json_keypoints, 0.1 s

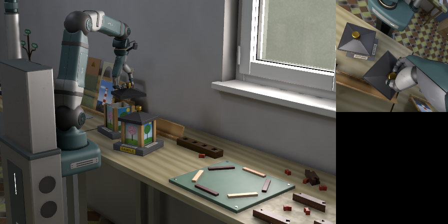R 468 204 234, 59 -13 -80, -78 17 -60, 14, tips 16 42 122, 23 70 98, 5 71 104. Base. Camera -761 -1630 710, 60 76 -26, 79 -62 1
{"arm": {"points": [397.7, 219.3, 329.5, 481.2, 200.6, 243.7, 454.9, 206.4, 223.5], "thumb": [16.5, 42.2, 122.3], "index": [22.8, 70.3, 97.7], "middle": [4.7, 71.3, 103.6]}, "base": [0.0, 0.0, 0.000]}

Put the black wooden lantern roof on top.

{"arm": {"points": [383.1, 254.0, 311.3, 462.4, 242.0, 221.5, 446.2, 244.4, 209.2], "thumb": [17.7, 54.1, 117.5], "index": [22.5, 67.1, 97.5], "middle": [4.8, 69.9, 103.8]}, "base": [-0.1, 0.0, 0.000]}
